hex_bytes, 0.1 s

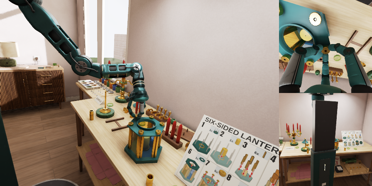R 23 369 701, 1 100 0, -39 0 92, 19, tips 0 -17 152, 15 9 152, -16 9 152. Base. Camera 544, 3 33 95, 100 -9 0

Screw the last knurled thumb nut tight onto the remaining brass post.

8008007F78047FEA92F8F800800800800800800800800800800800800
